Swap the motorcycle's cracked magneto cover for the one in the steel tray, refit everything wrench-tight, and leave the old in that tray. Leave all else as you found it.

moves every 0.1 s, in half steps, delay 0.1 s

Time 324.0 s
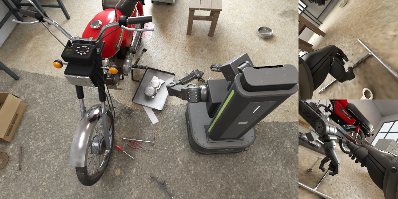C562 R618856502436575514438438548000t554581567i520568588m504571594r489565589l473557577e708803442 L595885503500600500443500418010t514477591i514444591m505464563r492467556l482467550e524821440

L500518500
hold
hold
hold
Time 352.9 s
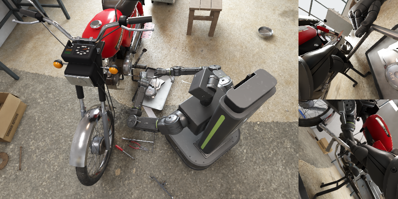C562 R485827478419557517441424473000t552583564i519539547m504537544r489536539l475536538e606809468 L465827473476591534484531406000t510454599i516468600m505462550r491464547l482465543e454805365

R493498499511502496500 Lt512474479i507526477m500500502
R491488495524502494500i500502499r500502499 Lt513480486i505522483l500499499
R491484492528502495500i500500501m500500501r501499501l500499502 Lt512486493i503516490r500499499
R491488495i499500517m500499519r501497518l500498515 Lt511492497i502508496
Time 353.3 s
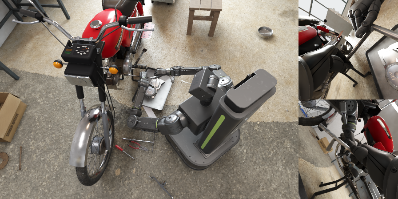C562 R485827478420556520440426470000t552583564i519539547m504537544r489536539l476536538e606808468 L465827473476591534484531406000t510455599i516469599m505462551r491464547l482465543e454805365

R491496498511500496500i500515535m500514540r501509538l499508531 Lt509494498i501506497
R492500501i500527537m500532545r499530546l497523535 Lt507495498i500503498
Ri501528525m500533530r499530532l496528525 Lt508497499i500502499r500500501
Rt500499502i501516509m500523512l498517508 Lt508498500
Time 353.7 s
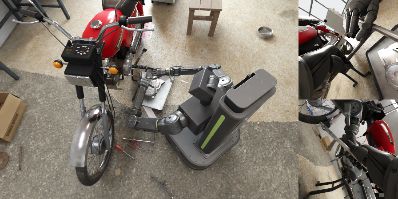C562 R484825477421555525439430463000t554581566i518542572m504539573r490534566l477535560e606807469 L465827473476591534484531406000t509457601i516468601m505462552r491463546l481464542e454805364

Ri500509503m500511503r499511503l499506502 Lt507499501i499502500
Lt505500501
Ri500503500m500502500
Lt509499500i501504498
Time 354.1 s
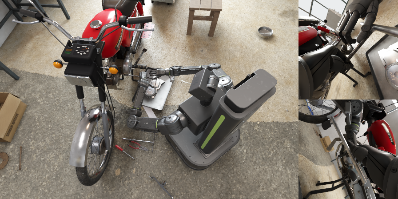C562 R484825478421556525439430463000t553581567i519567588m504570593r489564589l473557576e605807469 L465826473476591535484532407000t508459601i515464603m505462552r491463547l481464542e454805364

R503494497t501499500
R505484491
R510470485
R517456478t501499500
